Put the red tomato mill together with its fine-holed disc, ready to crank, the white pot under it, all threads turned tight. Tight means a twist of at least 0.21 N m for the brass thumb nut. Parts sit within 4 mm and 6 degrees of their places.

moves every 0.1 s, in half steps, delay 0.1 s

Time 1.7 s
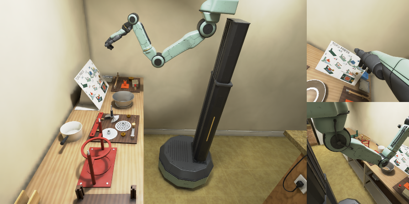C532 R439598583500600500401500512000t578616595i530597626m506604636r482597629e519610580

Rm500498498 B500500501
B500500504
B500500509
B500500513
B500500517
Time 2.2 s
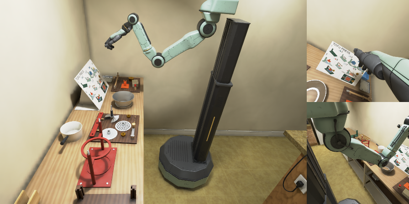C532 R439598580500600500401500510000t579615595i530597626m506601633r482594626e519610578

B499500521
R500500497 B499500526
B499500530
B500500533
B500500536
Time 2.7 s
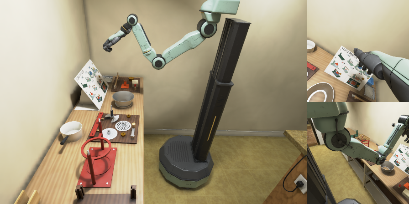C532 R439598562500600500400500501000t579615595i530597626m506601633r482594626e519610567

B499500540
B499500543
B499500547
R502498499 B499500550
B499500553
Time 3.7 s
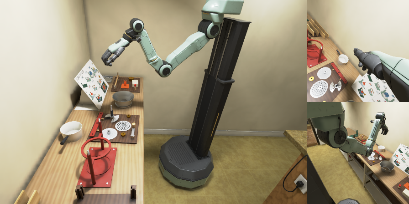C532 R457598495500600500407500463000t579615595i530597626m506601633r482594626e530610529

B499500566
B499500567
B499500568
B498500569
B498500570
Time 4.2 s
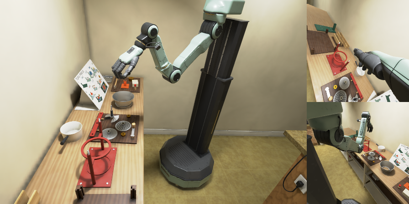C532 R483598456500600500420500440000t579615595i530597626m506601633r482594626e545610508

B499500570
B499500570
B499500570
B499500569
B499500569
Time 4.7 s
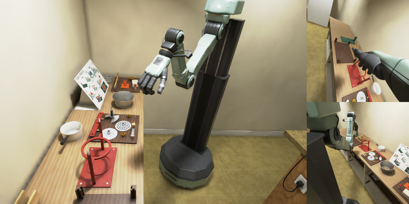C532 R520598424500600500439500421000t579615595i530597626m506601633r482594626e565610491

B498500568
B498500567
B499500565
B499500564
B499500562
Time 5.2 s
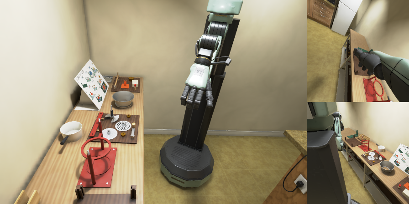C532 R562598404500600500462500408000t579615595i530597626m506601633r482594626e588610480

B499500560
B499500557
B499500555
B499500552
B499500549
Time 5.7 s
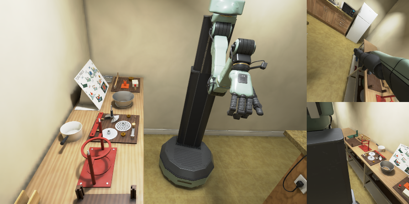C532 R601598396500600500483500401000t579615595i530597626m506601633r482594626e609610476

B499500546
B499500543
R498500501 B499500540
B499500536
B499500532
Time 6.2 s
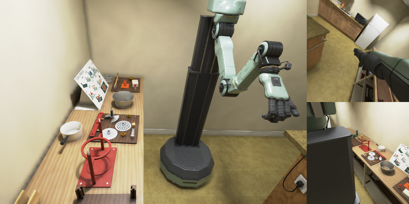C532 R632598396500600500500500400000t579615595i530597626m506601633r482594626e625610476

B500500528
R497500500 B500500524
B500500520
B499500516
R497498500 B500500512
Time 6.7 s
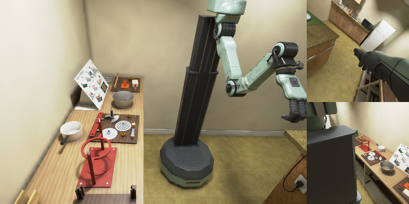C532 R648598398500600500510500400000t579615595i530597626m506601633r482594626e634610477

B500500508
hold
B502500499
B507500494
B514500489
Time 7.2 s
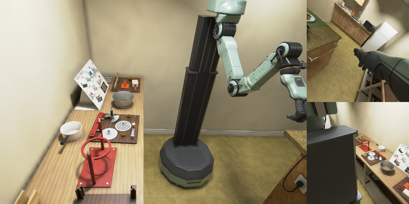C532 R651598398500600500512500401000t579615595i530597626m506601633r482594626e635610476

B521500484
B527500478
B533499473
R497502497 B539499469
B544499468
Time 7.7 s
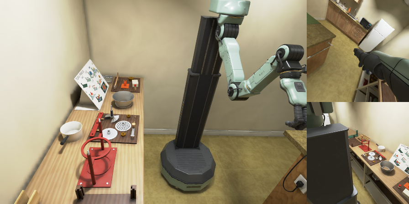C532 R639598382500600500504500400000t579615595i530597626m506601633r482594626e627610459

B548498464
B552498460
B556498459
B559498457
R497500500 B561497454
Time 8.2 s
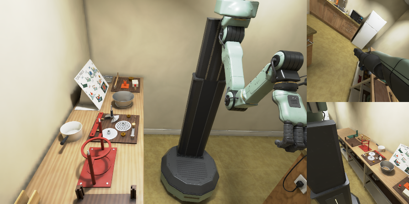C532 R611598352500600500489500401000t579615595i530597626m506601633r482594626e611610429

B562497453
B563497454
B563497454
B562497454
B561497455
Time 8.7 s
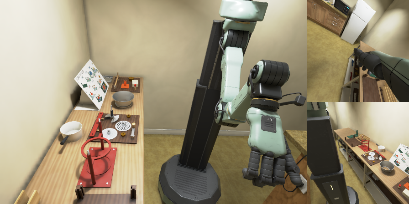C532 R571598323500600500471500404000t579615595i530597626m506601633r482594626e585610399

B559497457
B556498459
B552498462
B548498464
B544498467
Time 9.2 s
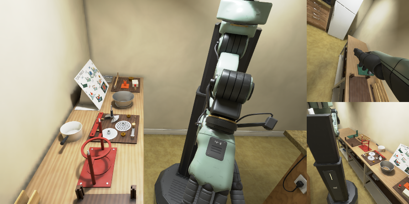C532 R531598303500600500456500410000t579615595i530597626m506601633r482594626e559610376

B539498472
B533499477
B527499482
R504498502 B521499485
R506498501 B514499489
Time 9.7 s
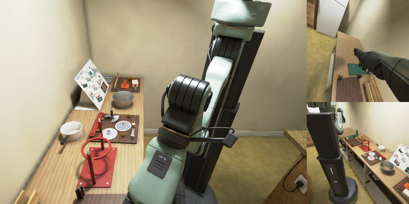C532 R506598294500600500447500415000t579615595i530597626m506601633r482594626e542610365

B508499494
B502499496
B500499492
B499499485
B500499477
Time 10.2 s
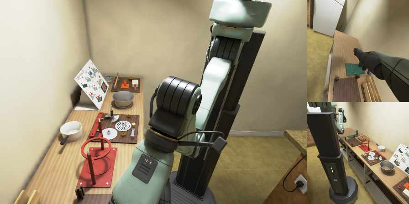C532 R502598293500600500445500417000t579615595i530597626m506601633r482594626e539610365

R496500501 B500499470
R496500501 B500499464
B500499459
R500500503 B500499454
B500499449
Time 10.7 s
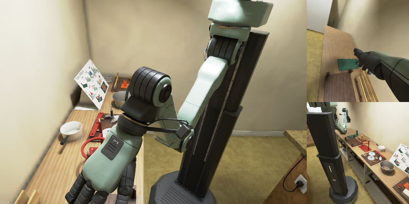C532 R481598307500600500434500425000t579615595i530597626m506601633r482594626e527610373

B500499445
R498500501 B499499441
B499499438
B500499435
B500499434
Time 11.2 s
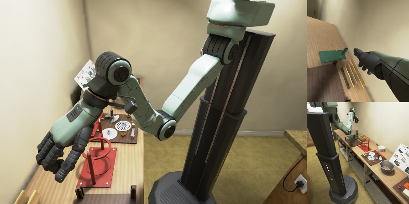C532 R452598335500600500419500441000t579615595i530597626m506601633r482594626e512610390

B499499434
B499499435
B499499435
R501498502 B499499437
B499499440
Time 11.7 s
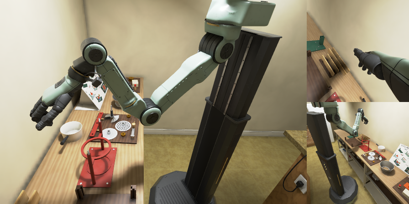C532 R428598374500600500407500464000t579615595i530597626m506601633r482594626e500610412

B500499443
B500499448
B499499453
R500500497 B499499459
B499499464
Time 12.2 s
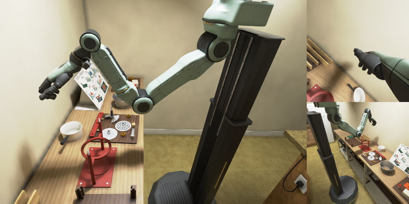C532 R416598409500600500401500483000t579615595i530597626m506601633r482594626e494610430

B499499471
B499499477
R500500497 B499499484
R502500496 B499499492
hold
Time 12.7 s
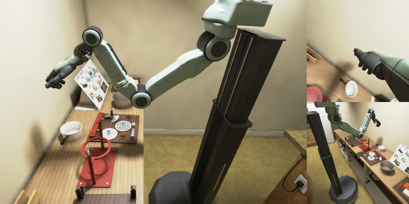C532 R414598424500600500400500492000t579615595i530597626m506601633r482594626e493610437

hold
hold
hold
hold
R497520500499500498500 B500500500
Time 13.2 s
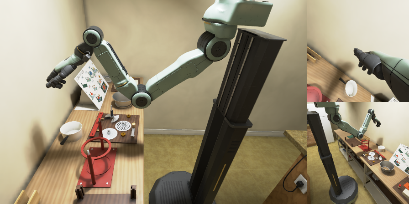C532 R414598424500600500400500493000t579615595i530597626m506601633r482594626e493610437

R493542501499500496500
R487566503499502496500
R483584504499502493500
R481592505498502491500
R478592505496502493500
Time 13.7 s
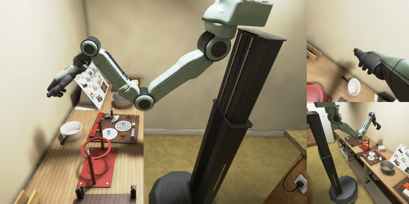C532 R411614425506600499400506494000t579615595i530597626m506601633r482594626e499616439

R477594503498502494500
R477594503499502493500
R477594503498502491500
R475596505496502493500
R475594505498502494500
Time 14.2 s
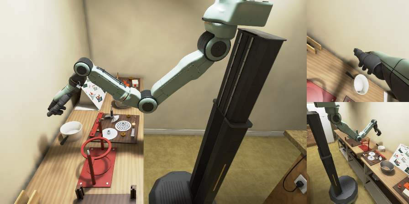C532 R405640426515599497401514495000t579615595i530597626m506601633r482594626e502620441

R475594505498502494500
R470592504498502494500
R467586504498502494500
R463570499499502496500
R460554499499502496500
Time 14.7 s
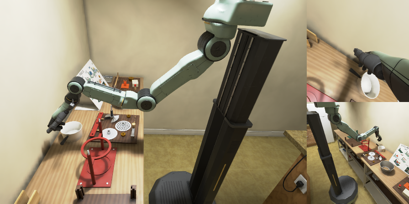C532 R397666427523597494403523496000t579615595i530597626m506601633r482594626e497615442

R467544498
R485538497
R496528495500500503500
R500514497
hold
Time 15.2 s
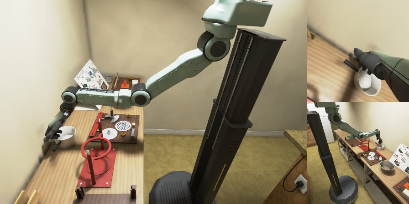C532 R392677426525597494403525497000t579615595i530597626m506601633r482594626e493610441

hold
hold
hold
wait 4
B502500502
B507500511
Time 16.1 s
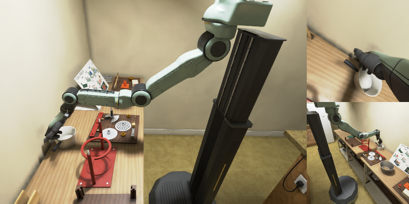C532 R392677426524597494403524497000t579615595i530597626m506601633r482594626e493611441

B513500522
B514500526
B509500518
hold
hold
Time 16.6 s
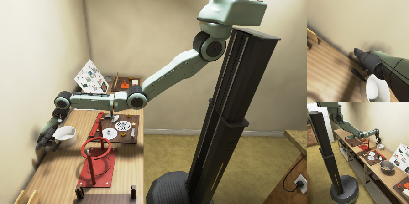C532 R388678413525597496403524491000t579615595i530597626m506601633r482594626e489611435

hold
R500498503
hold
hold
hold
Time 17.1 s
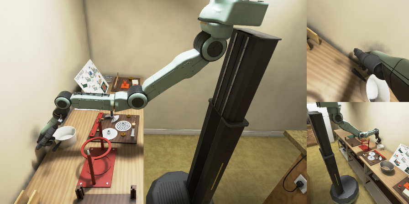C532 R388677414524597495403524491000t579615595i530597626m506601633r482594626e489611435

hold
hold
R494514499500508500500
R490530498500514500500
R495548497
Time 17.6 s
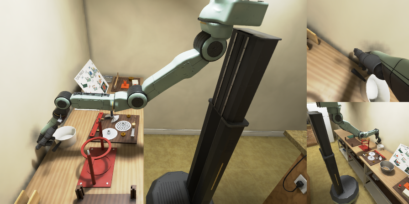C532 R388679415524597494403524495000t579615595i530597626m506601633r482594626e488609435

R503560497500502500500
R513556497
R516546497
R519540498
R517528499
